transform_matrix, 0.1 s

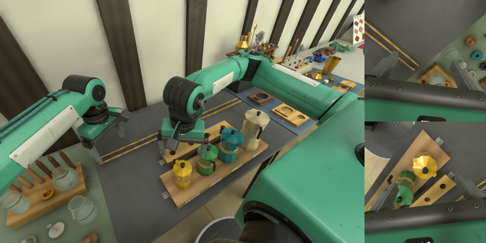R 365 144 209, 0 1 -100, 62 78 1, 110. L 526 325 198, -1 0 -100, -57 82 1, 102. Base. Camera 109 314 619, 62 -40 -68, -55 -84 0
right matrix: -0.785 0.620 0.000 0.365 0.620 0.785 0.007 0.144 0.004 0.006 -1.000 0.209; gripper: 0.110
left matrix: -0.822 -0.569 -0.011 0.526 -0.569 0.822 0.002 0.325 0.008 0.008 -1.000 0.198; gripper: 0.102
base: 0.000 0.000 0.000

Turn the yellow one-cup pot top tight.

done
